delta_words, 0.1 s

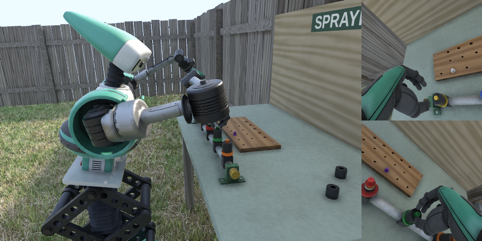R 134 337 969, 0 100 0, 99 0 16, 16, tips 15 31 124, 23 62 125, 6 63 125, -10 41 64, -22 40 58. L 87 271 1385, 0 100 -1, -87 0 -49, 30, tips 15 -24 124, 24 -69 126, 6 -69 126, -10 -40 66, -22 -39 60. Base. Camera 485, -1 31 95, 100 5 0

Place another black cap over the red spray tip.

R left 1 up 8 away 1 open 28t500484500i500516500m500516500r500500501l500500501 L right 0 close 1t500500500i500500500m500500500r500500500l500500500 B500500500
